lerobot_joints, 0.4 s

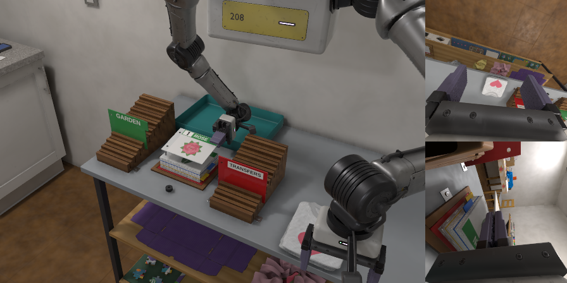R joints -33 20 -74 58 -107 -100 56, -76 -190 110, 98 -12 -16, 16 -2 99, 2. L joints 51 45 -56 95 63 -95 41, 536 289 387, 0 0 -100, 0 -100 0, 94. Torso joints 653. Base. Camera 1016 275 943, -75 -33 -57, -40 92 0
{"right_j1.pos": -33.5, "right_j2.pos": 20.2, "right_j3.pos": -74.3, "right_j4.pos": 57.9, "right_j5.pos": -107.4, "right_j6.pos": -100.3, "right_j7.pos": 56.0, "right_grip.pos": 2, "left_j1.pos": 50.5, "left_j2.pos": 44.8, "left_j3.pos": -56.3, "left_j4.pos": 94.8, "left_j5.pos": 63.4, "left_j6.pos": -95.4, "left_j7.pos": 40.6, "left_grip.pos": 100, "t1.pos": 652.6, "forward.pos": 0.0, "left.pos": 0.0, "turn_left.pos": 0.0}

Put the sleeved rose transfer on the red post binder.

{"right_j1.pos": -30.9, "right_j2.pos": 14.3, "right_j3.pos": -73.4, "right_j4.pos": 42.4, "right_j5.pos": -108.1, "right_j6.pos": -105.6, "right_j7.pos": 64.9, "right_grip.pos": 0, "left_j1.pos": 50.5, "left_j2.pos": 44.7, "left_j3.pos": -56.3, "left_j4.pos": 94.8, "left_j5.pos": 63.4, "left_j6.pos": -95.3, "left_j7.pos": 40.6, "left_grip.pos": 100, "t1.pos": 652.6, "forward.pos": 0.0, "left.pos": 0.1, "turn_left.pos": 0.0}
